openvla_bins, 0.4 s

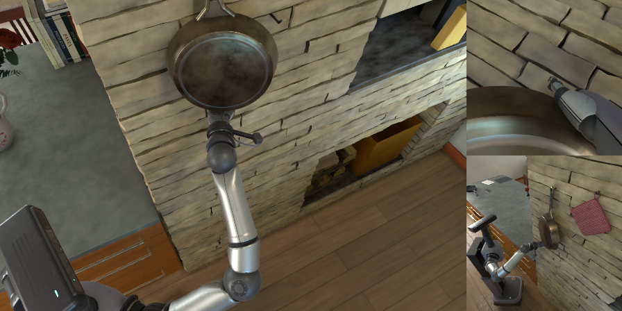R -21 -176 875, 10 -99 -6, -25 -9 96, 0, tips 45 84 66, 19 38 57, 4 38 55, -11 43 56. Camera 2170, 0 -55 -84

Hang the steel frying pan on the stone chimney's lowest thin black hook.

127 125 125 127 119 116 0 128 128 128 128 127 127 128 128 127 128 128 128
